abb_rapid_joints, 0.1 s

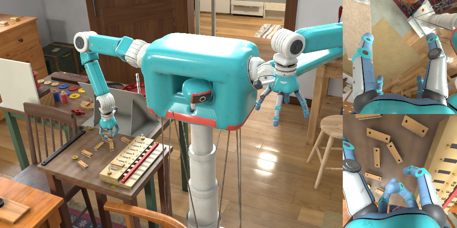R joints -42 91 -37 127 26 -42 6, 15 -496 96, -9 -10 -99, 60 78 -14, 71, tips 0 -102 103, 18 0 123, 0 -17 79, -18 0 123. L joints 14 123 14 123 -48 94 -51, 269 379 559, 0 0 -100, 1 -100 0, 126, tips 0 73 123, 73 0 123, 0 -73 123, -73 0 123. Torso joints 632. Base. Camera 1318 573 1162, -76 -41 -50, -45 89 -6
T_ROB_R: MoveAbsJ [-42.4,91.3,-36.6,127.2,26.0,-41.8,6.4], vmax, fine, tool0;
T_ROB_R: g_MoveTo 71.4;
T_ROB_R: Set_thumb [0.0,-101.9,102.6];
T_ROB_R: Set_index [18.0,0.0,123.4];
T_ROB_R: Set_middle [0.0,-17.1,79.0];
T_ROB_R: Set_ring [-18.0,0.0,123.4];
T_ROB_L: MoveAbsJ [13.6,122.7,14.2,122.8,-47.9,93.5,-51.0], vmax, fine, tool0;
T_ROB_L: g_MoveTo 126.1;
T_ROB_L: Set_thumb [0.0,72.7,123.1];
T_ROB_L: Set_index [72.8,0.0,123.1];
T_ROB_L: Set_middle [0.0,-72.8,123.1];
T_ROB_L: Set_ring [-72.8,0.0,123.1];
Set_torso [632.1];
Set_base [0.0,0.0,0.0];

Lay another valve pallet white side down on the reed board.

T_ROB_R: MoveAbsJ [-44.6,89.8,-36.5,121.2,28.4,-37.8,11.3], vmax, fine, tool0;
T_ROB_R: g_MoveTo 71.1;
T_ROB_R: Set_thumb [0.0,-101.0,102.6];
T_ROB_R: Set_index [18.1,0.0,123.3];
T_ROB_R: Set_middle [0.0,-17.1,78.9];
T_ROB_R: Set_ring [-18.1,0.0,124.0];
Set_base [0.1,0.0,0.0];
